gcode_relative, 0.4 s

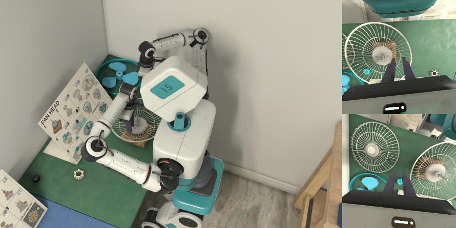R 327 -298 175, 0 0 -100, -6 100 0, 24. L 310 -30 176, 0 0 -100, -6 100 0, 24. Base. Camera -131 923 1622, 15 -60 -79, -95 -31 5

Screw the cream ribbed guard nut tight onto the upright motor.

T1 G91 G1 X1.1 Y0.6 Z0.6
M100 (base) 5.1 0.0 -1.8
